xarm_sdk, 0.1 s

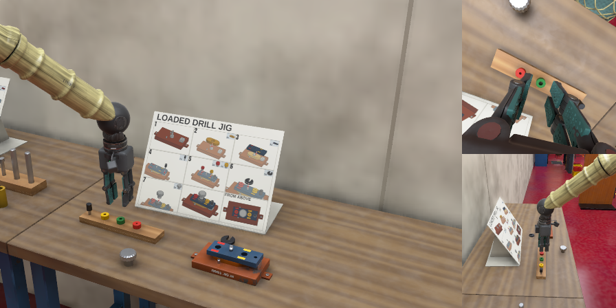R 664 -424 113, 1 -1 -100, 14 99 -1, 34. Base. Camera -684 -875 875, 91 10 -41, 11 -99 2
arm.set_servo_cartesian([664.3, -424.3, 113.4, -179.5, 0.5, 172.1])
arm.set_gripper_position(260)
base.move(0.0, 0.0, 0.0)

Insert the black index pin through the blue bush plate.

arm.set_servo_cartesian([683.5, -376.9, 113.2, -179.9, 0.4, 160.8])
base.move(0.1, 0.0, 0.0)
